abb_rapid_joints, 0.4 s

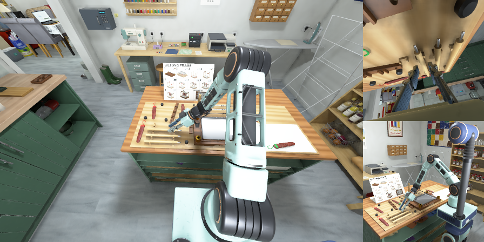R joints 6 51 12 107 64 41 35, 496 225 53, 0 71 -71, -100 1 0, 32. Torso joints 444. Base. Camera -3 137 716, 65 2 -76, 3 -100 0
MoveAbsJ [6.3,51.4,11.8,106.8,63.6,40.9,35.1], vmax, fine, tool0;
g_MoveTo 31.6;
Set_torso [444.2];
Set_base [0.0,0.0,0.0];

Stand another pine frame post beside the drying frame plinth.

MoveAbsJ [5.5,53.7,12.9,106.0,65.2,38.9,33.9], vmax, fine, tool0;
Set_base [0.0,-0.2,0.0];
